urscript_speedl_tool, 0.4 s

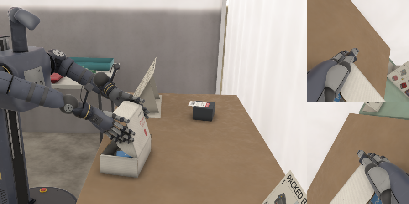R -120 516 1291, 60 23 76, 60 50 -62, 29, tips 56 104 75, 27 143 98, 4 153 100, -15 147 95, -40 122 85. L -98 514 1385, 22 24 -94, -81 -49 -32, 30, tips 56 -104 74, 27 -144 97, 5 -154 102, -15 -145 97, -39 -121 88. Base. Camera 1516, 0 33 94, 100 -1 0

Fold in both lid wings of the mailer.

speedl(in_tool([-0.078, -0.023, -0.014, -0.01, 0.02, -0.06]), a=5) # right
rq_move(176) # right
set_thumb([0.000, 0.000, 0.000]) # right
set_index([0.000, -0.001, 0.001]) # right
set_middle([0.000, 0.004, 0.000]) # right
set_ring([-0.004, -0.004, 0.004]) # right
set_little([0.000, 0.000, 0.000]) # right
speedl(in_tool([-0.076, 0.025, -0.016, -0.01, 0.04, 0.06]), a=5) # left
rq_move(176) # left
set_thumb([0.000, 0.000, 0.000]) # left
set_index([0.000, 0.000, 0.000]) # left
set_middle([0.000, 0.005, 0.005]) # left
set_ring([-0.006, 0.005, 0.001]) # left
set_little([-0.002, -0.003, -0.005]) # left
set_base([0.000, 0.000, 0.000])
